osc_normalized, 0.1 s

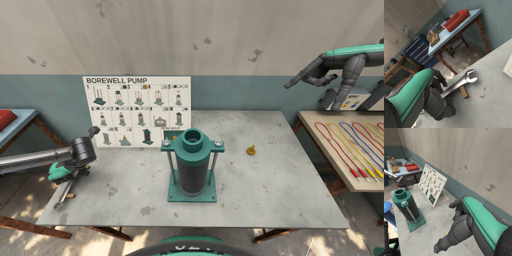R 406 -288 343, -31 45 -84, 82 57 1, 70, tips 15 -12 123, 16 101 125, 7 44 74, -10 41 66, -21 39 60. L 347 441 19, -1 14 -99, 3 -99 -14, 16, tips 17 -25 106, 17 -69 107, 6 -43 75, -10 -40 66, -21 -39 59. Base. Head 0 45. Camera 99 0 553, 68 0 -74, 0 -100 0

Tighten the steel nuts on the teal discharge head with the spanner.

[0.000, 0.000, 0.000, 0.000, 0.000, 0.000, -0.44, 0.000, 0.000, 0.000, 0.000, 0.000, 0.000, 0.000, 0.000, 0.000, 0.000, 0.000, 0.000, 0.000, 0.000, 0.000, -0.003, 0.006, -0.010, 0.003, -0.003, -0.004, 0.66, 0.000, 0.000, 0.000, 0.000, 0.000, 0.000, 0.000, 0.000, 0.000, 0.000, 0.000, 0.000, 0.000, 0.000, 0.000, 0.000, 0.000, 0.000, 0.000, 0.000]
